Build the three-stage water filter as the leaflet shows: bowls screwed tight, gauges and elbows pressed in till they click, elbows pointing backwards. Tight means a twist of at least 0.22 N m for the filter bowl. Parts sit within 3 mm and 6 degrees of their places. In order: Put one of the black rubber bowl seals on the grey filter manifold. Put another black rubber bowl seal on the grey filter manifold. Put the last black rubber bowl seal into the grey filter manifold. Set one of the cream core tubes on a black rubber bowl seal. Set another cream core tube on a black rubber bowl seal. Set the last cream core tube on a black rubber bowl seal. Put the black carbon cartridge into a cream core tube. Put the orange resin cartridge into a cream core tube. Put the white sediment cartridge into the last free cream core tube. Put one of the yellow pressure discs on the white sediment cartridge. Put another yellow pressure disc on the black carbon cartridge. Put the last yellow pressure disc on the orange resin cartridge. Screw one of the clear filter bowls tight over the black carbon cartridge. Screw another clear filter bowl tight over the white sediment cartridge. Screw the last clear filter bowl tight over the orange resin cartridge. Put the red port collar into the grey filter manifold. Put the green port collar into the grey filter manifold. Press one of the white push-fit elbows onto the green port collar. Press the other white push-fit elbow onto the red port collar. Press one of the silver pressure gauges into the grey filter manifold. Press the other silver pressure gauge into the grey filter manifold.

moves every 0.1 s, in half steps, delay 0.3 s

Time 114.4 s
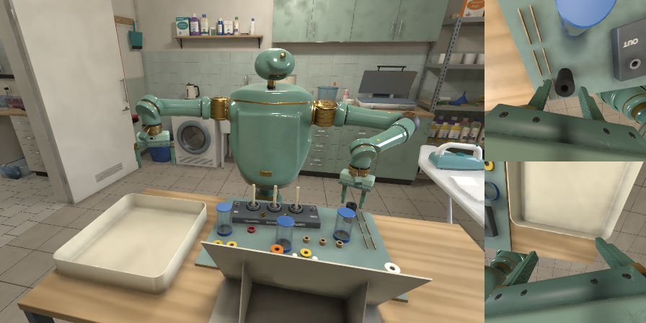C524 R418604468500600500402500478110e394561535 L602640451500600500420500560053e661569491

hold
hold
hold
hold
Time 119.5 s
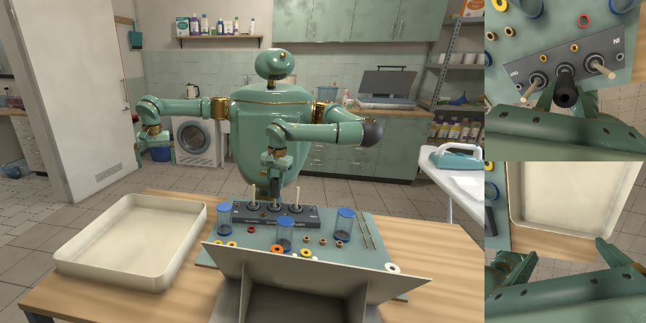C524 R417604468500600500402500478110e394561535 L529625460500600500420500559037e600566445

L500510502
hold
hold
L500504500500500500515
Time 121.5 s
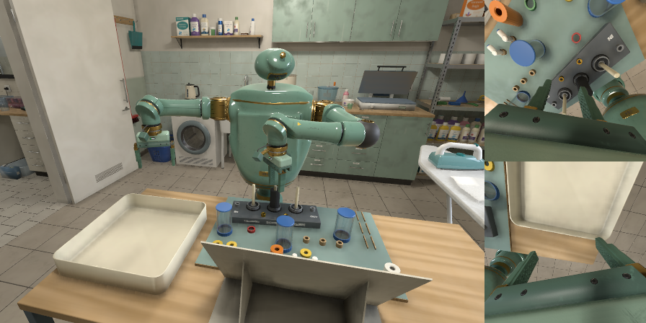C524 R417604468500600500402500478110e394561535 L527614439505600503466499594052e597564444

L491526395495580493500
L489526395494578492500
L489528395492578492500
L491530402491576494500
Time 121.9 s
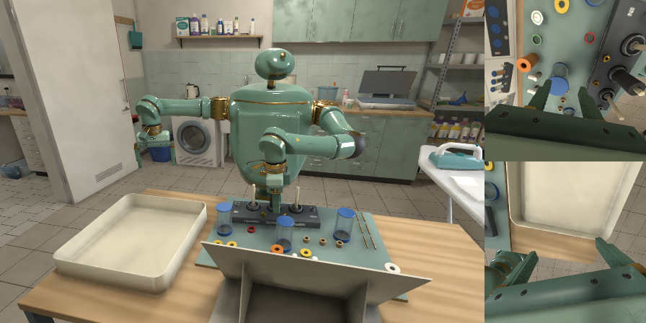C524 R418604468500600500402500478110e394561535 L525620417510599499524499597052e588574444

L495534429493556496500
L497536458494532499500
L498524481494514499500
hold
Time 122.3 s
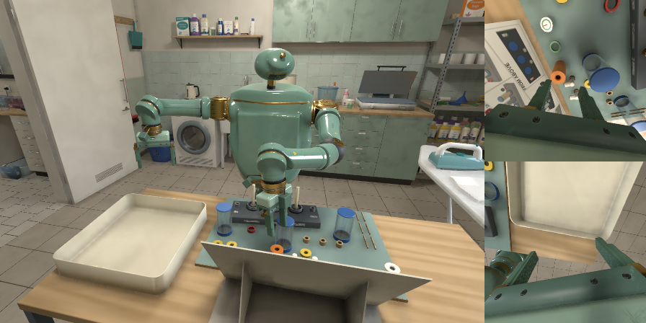C524 R417604468500600500402500478110e394561535 L523626395511599490572499569052e573581447

hold
hold
L502520500
L502540498
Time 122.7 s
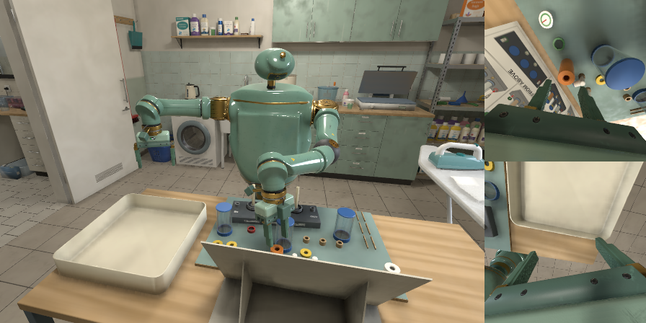C524 R417604468500600500402500478110e394561535 L523630392511598487579500562052e570582448

L502552498
L500556500
L500546502
L500532502
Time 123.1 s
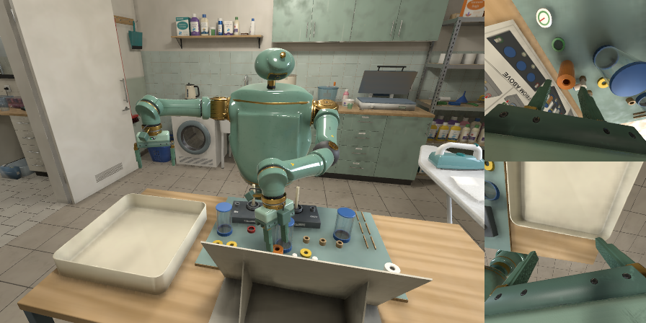C524 R417604468500600500402500478110e394561535 L523636391511598486578500562052e570584449

L502516500
hold
hold
hold
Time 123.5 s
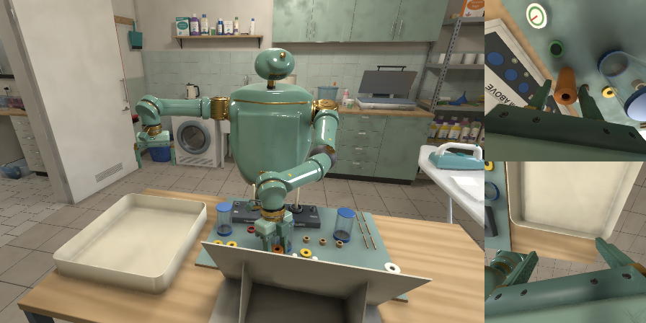C524 R417604468500600500402500478110e394561535 L523645392511598486579500562052e568588451

L500498500500500500480
hold
hold
hold
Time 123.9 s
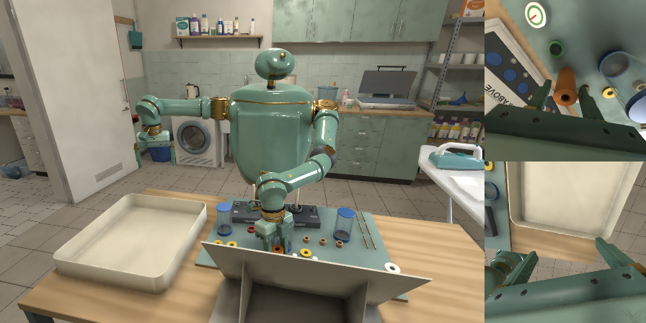C524 R417604468500600500402500478110e394561535 L524645392511598486579500562049e568589451

L500484502
L500460502
L502432502
L503408505500498500500
L507400516502492500500
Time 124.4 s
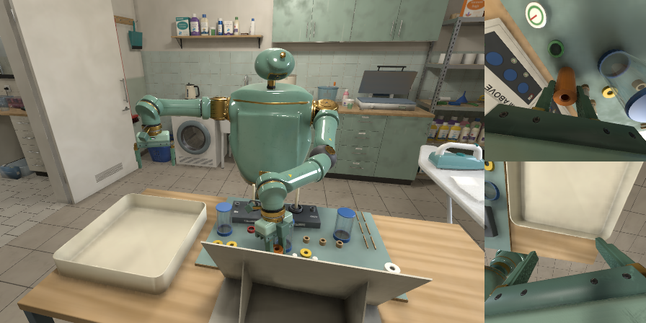C524 R417604468500600500402500478110e394561535 L523644391511598486579500562038e569588450

L513400534502486500500
L519414553500476500500
L526430574500466500500e562456481
L531452589502460498500e571450485
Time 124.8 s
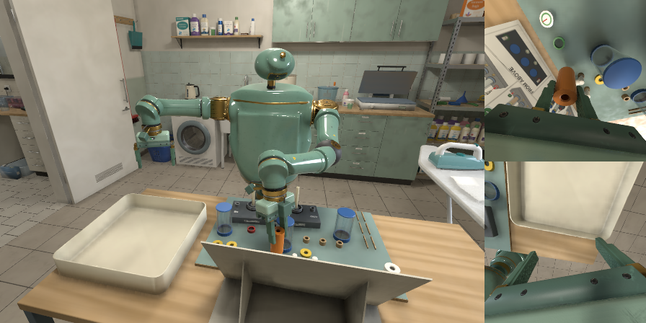C524 R417604468500600500402500478110e394561535 L524626393511598486577500564038e572582448

L535474598504456499500e570446489
L536488603504452499500e566450497
L537492607504450499500
L537492609504452501500
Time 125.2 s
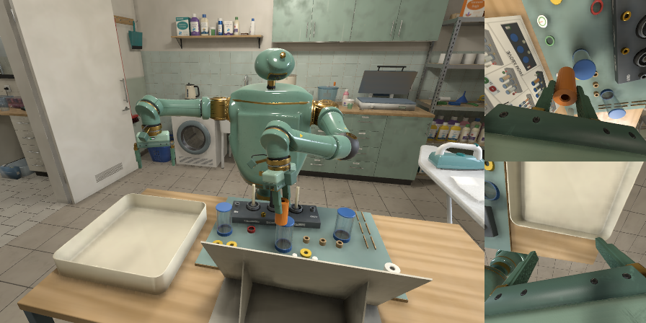C524 R418604468501600500402501478110e394561535 L529611407513598487560502580038e585574445

L537494609504452501500
L536494604504452499500
L534492602504452499500e531460509
L530492593504458499500e527470508
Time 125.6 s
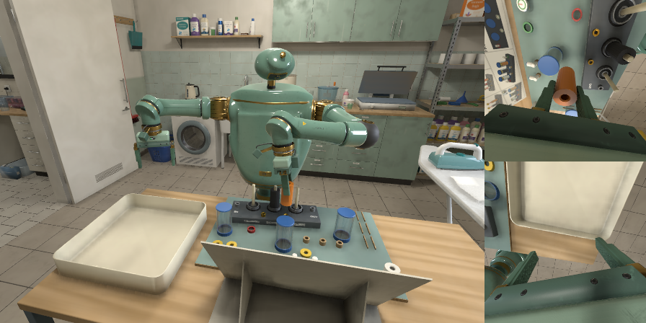C524 R417604468500600500402500478110e394561535 L535609427516598492533502594038e599564444

L526494576502466500500
L517496551502476500500
L507498524
hold
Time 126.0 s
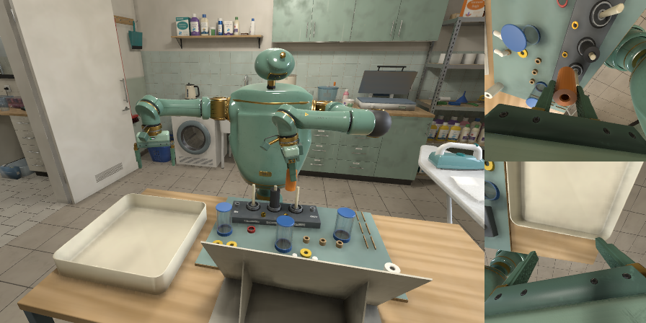C524 R418604468501600500402501478110e394561535 L543608451517599500496501600038e606555446

hold
L520504502
L539510507
L536514506
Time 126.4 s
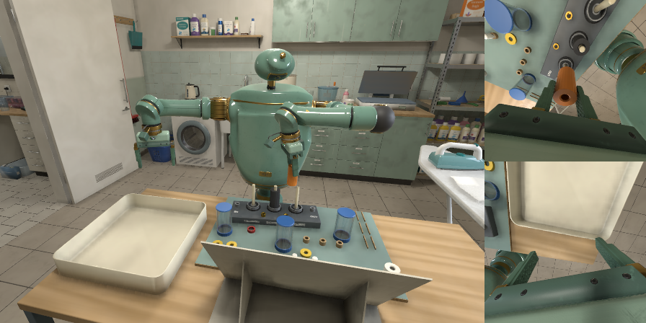C524 R417604468500600500402500478110e394561535 L545607457517599502486500599038e608553447

L520516504
L506518501
L500518500
L500510502
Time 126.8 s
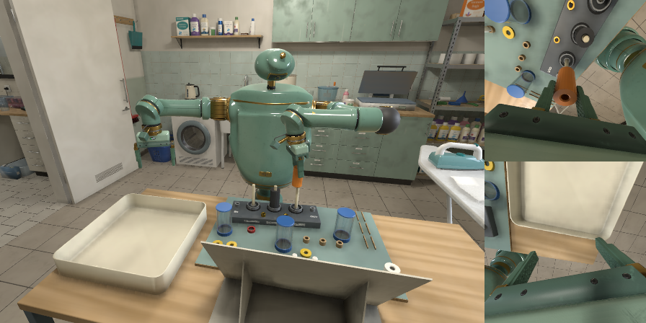C524 R418604468500600500402500478110e394561535 L551609458516599502486500599038e614554449

hold
hold
L500500500
L500502500
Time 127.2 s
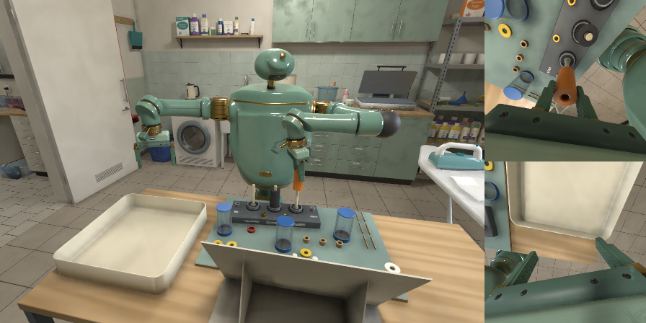C524 R417604468500600500402500478110e394561535 L552613458517599503486500599038e614557448

L502518500
L502538500
L500556500e498550498
L500564500e498558500
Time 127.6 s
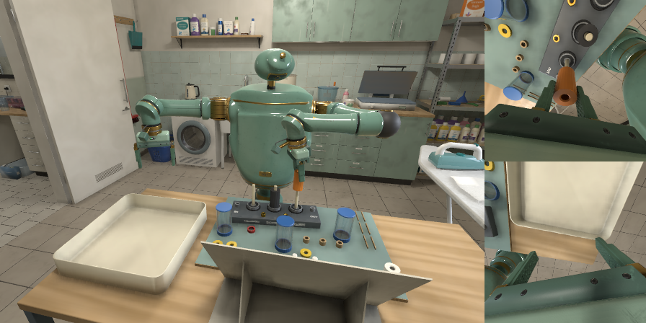C524 R417604468500600500402500478110e394561535 L552613458517599502486500599038e615557448

L500564502e500554502
L500556502e502544502
L500540500e497534503
L500524500
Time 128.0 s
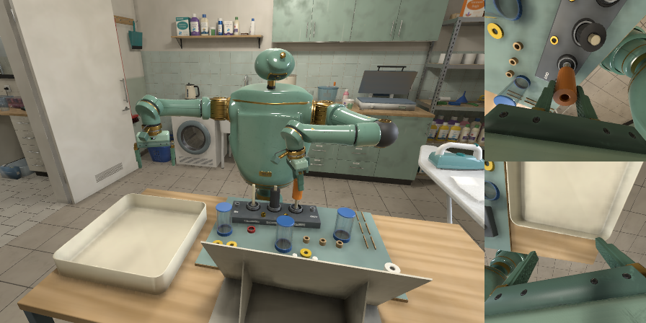C524 R417604468500600500402500478110e394561535 L552624458517598503486500599038e614567448

hold
hold
hold
L502504502500500500515
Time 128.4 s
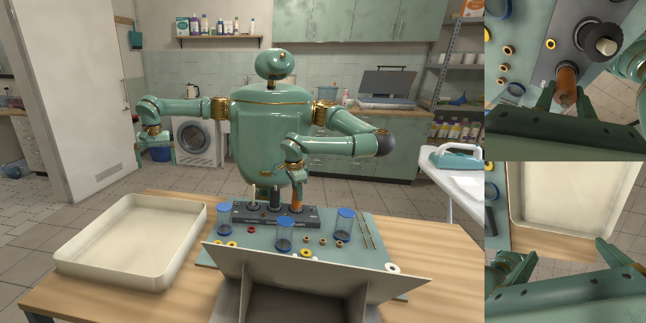C524 R417604468500600500402500478110e394561535 L552634458517598502486500599038e614574449

hold
hold
L500498500
L500494500
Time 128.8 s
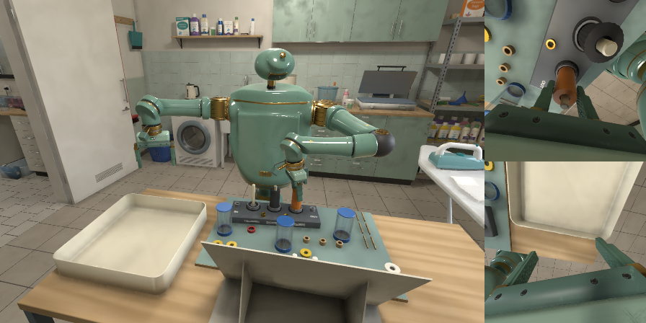C524 R417604468500600500402500478110e394561535 L552634458517598502486500599053e614574449

L500472500
L500444500
L502420498500498500500
L508406492500496500500
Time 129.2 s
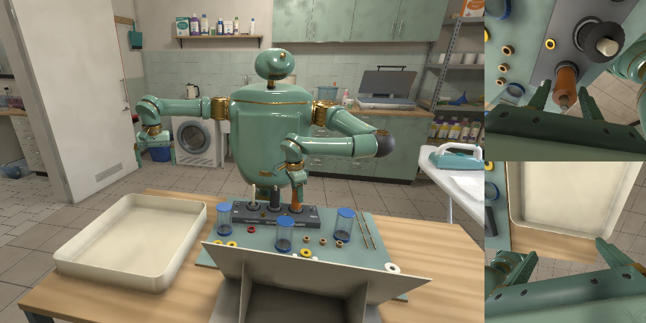C524 R418604468500600500402500478110e394561535 L552634458517598502486500599053e614574449

L520420466499490504500e532450513
L535444436500482508500e554482523
L547480418500478508500
L548508413498476510500
